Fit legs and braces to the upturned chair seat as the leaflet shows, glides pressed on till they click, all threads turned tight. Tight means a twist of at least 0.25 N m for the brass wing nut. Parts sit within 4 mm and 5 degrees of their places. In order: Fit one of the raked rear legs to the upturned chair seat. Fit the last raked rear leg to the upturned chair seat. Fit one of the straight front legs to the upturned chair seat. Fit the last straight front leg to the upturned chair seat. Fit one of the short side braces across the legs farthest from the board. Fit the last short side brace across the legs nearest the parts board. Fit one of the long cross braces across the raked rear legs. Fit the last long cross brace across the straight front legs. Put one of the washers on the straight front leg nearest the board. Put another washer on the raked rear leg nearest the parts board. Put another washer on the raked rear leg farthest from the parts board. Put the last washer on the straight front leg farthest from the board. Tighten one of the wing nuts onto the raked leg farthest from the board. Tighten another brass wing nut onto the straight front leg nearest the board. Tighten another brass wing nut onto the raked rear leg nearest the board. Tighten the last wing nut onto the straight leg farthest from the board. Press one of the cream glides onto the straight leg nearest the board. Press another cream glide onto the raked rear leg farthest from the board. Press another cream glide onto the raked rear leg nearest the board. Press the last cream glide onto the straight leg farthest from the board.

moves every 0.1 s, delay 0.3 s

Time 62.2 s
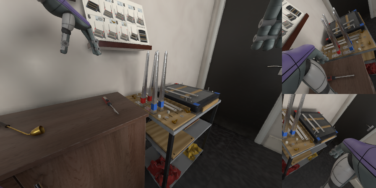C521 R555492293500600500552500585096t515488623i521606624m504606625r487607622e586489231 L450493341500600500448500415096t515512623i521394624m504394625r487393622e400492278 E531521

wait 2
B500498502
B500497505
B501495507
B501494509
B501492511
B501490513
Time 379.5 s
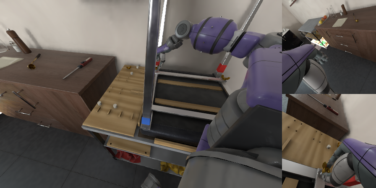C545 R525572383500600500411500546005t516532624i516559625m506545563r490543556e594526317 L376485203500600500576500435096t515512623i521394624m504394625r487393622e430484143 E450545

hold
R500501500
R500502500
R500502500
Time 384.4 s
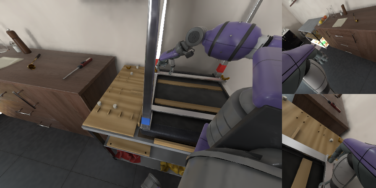C545 R535575374505599512411499546036t515510624i514579626m506543574r490540566e604526304 L376485203500600500576500435096t515512623i521394624m504394625r487393622e430484143 E450545

R494500517i500507500
R502500518i499508500
R509500517i498508500
R514500511i498506500
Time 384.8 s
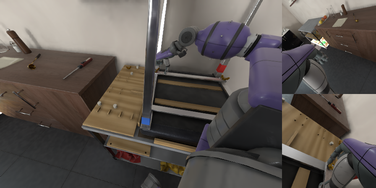C545 R529575377505599511411500546034t515510624i517576625m506543574r490540566e600526310 L376485203500600500576500435096t515512623i521394624m504394625r487393622e430484143 E450545

R517500505i498503500
R517501497i498499500
R516501491i498496500e510501487
R511501485i499494500e511502485
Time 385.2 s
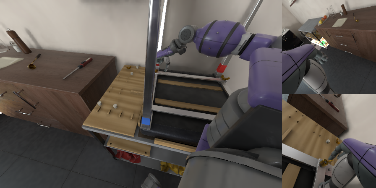C545 R532575383505599511411500545040t515510624i516587625m506543574r490540566e598526312 L376485203500600500576500435096t515512623i521394624m504394625r487393622e430484143 E450545

R504500483i500493500
R496500483i501492500
R490500484i502492500
R485500489i503492501
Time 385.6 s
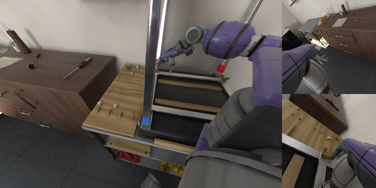C545 R538575380505599512411499545041t515510624i513590625m506543574r490540566e602526306 L376485203500600500576500435096t515512623i521394624m504394625r487393622e430484143 E450545

R482501494i503495501
R481501502
R483501509i502503500
R488500515i501506500
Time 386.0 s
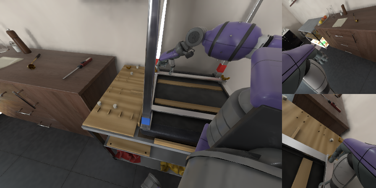C545 R535575374505599512411499546036t515510624i514579625m506543574r490540566e604525304 L376485203500600500576500435096t515512623i521394624m504394625r487393622e430484143 E450545

R494500517i500508500
R501500518i499509500
R509500517i499508500
R514500512i498506500
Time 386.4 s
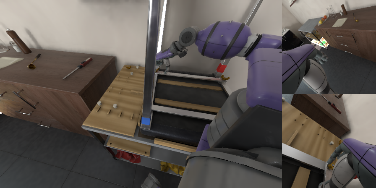C545 R529575377505599511411500546034t515510624i517576625m506543574r490540566e600525309 L376485203500600500576500435096t515512623i521394624m504394625r487393622e430484143 E450545

R517500505
R517500498i498499500
R515500492i498496500
R509501493i499494500
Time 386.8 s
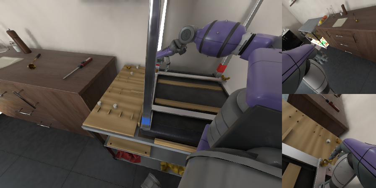C545 R532575382505599511411500545040t515510624i517587625m506543574r490540566e599526311 L376485203500600500576500435096t515512623i521394624m504394625r487393622e430484143 E450545

Ri499493500
Ri500493500
R500500500i501493500
Ri501493500
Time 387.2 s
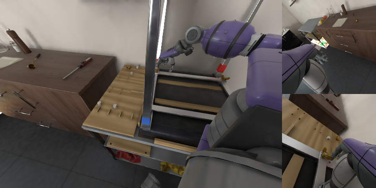C545 R537575381505599512411499545041t515510624i514589625m506543574r490540566e602525307 L376485203500600500576500435096t515512623i521394624m504394625r487393622e430484143 E450545

Ri501493500
Ri501494500
hold
R501500495i502496501e503502496
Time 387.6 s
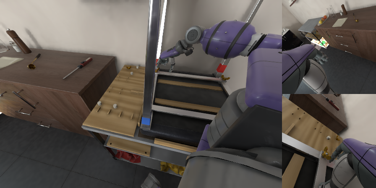C545 R537575381505599511411500546039t515510624i514585625m506543574r490540566e602525307 L376485203500600500576500435096t515512623i521394624m504394625r487393622e430484143 E450545

R502500488e506504492
R499500483e507501490
R493500483
R487501487
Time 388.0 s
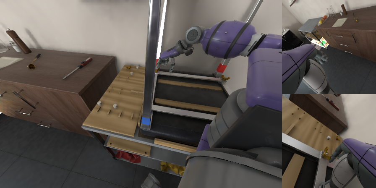C545 R538575380505599511411500546037t515510624i514582625m506543574r490540566e602525307 L376485203500600500576500435096t515512623i521394624m504394625r487393622e430484143 E450545

R483501493i501500500
R482501500i501502500
R482500506i501504500
R486500512i500506499
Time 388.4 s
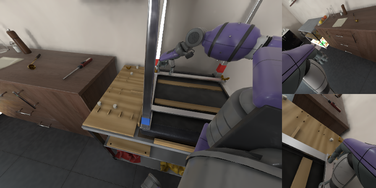C545 R535576374505599512411499546035t515510624i515578626m506543574r490540566e604526304 L376486203500600500576500435096t515512623i521394624m504394625r487393622e430484143 E450545

R492500517i500507499
R500500518i499508500
R507500517i499507500
R513500512i498505500
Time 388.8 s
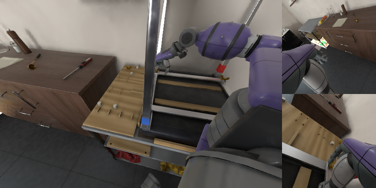C545 R529576376505599511411500546035t515510624i516578625m506543574r490540566e600526309 L376486203500600500576500435096t515512623i521394624m504394625r487393622e430484143 E450545

R517500506
R518500499i499499500
R515500494i499496500
R511501493i499495500
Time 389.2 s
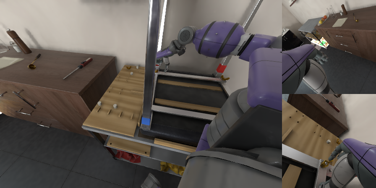C545 R531576382505599511411500545039t515510624i516586625m506543574r490540566e598526312 L376486203500600500576500435096t515512623i521394624m504394625r487393622e430484143 E450545

Ri500493500
R502500498i500492500
R500500499i501492501
Ri501493501
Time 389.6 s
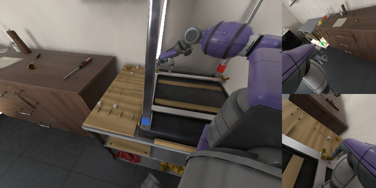C545 R537576381505599512411499545041t515510624i514589625m506543574r490540566e601526308 L376486203500600500576500435096t515512623i521394624m504394625r487393622e430484143 E450545

Ri501493500
Ri501493500
hold
R500500498i501495500
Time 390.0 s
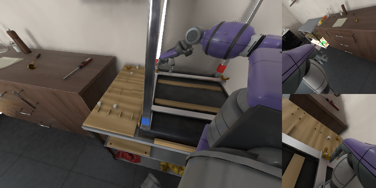C545 R537576381505599512411499546039t515510624i514585625m506543574r490540566e602525307 L376486203500600500576500435096t515512623i521394624m504394625r487393622e430484143 E450545

R501500494
R502500490
R500500488i502496500e505503493
R498500488
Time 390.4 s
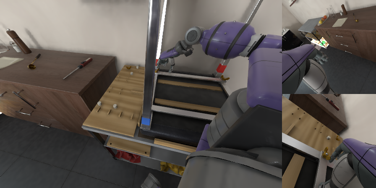C545 R537576380505599511411499546038t515510624i514583625m506543574r490540566e602525307 L376486203500600500576500435096t515512623i521394624m504394625r487393622e430484143 E450545

R494500489
R493500489
R494500492
Ri504497501
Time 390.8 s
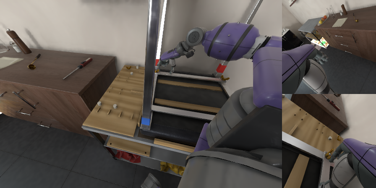C545 R538576377505599512411499546038t515510624i514583625m506543574r490540566e603526305 L376486203500600500576500435096t515512623i521394624m504394625r487393622e430484143 E450545

Ri505498501
R496501495
R495501495
R491501493i506499500
